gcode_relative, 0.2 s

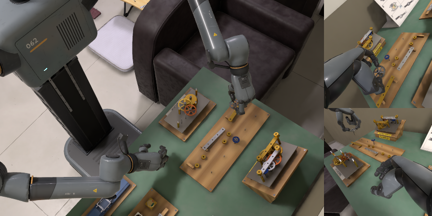R 440 20 63, -39 55 -74, 89 41 -16, 30, tips 17 23 123, 26 70 125, 6 70 125, -15 71 121. L 573 321 118, -3 -5 -100, -89 45 0, 17, tips 17 -23 107, 26 -69 109, 6 -44 65, -13 -42 58. Base. Camera 793 -231 1158, -35 32 -88, 75 66 -7

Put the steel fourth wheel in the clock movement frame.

T1 G91 G1 X0.0 Y0.0 Z0.0 A0.0 B0.0 C0.0 S30.2
T2 G91 G1 X-29.1 Y-27.9 Z6.3 A0.3 B-0.2 C0.1 S2.5
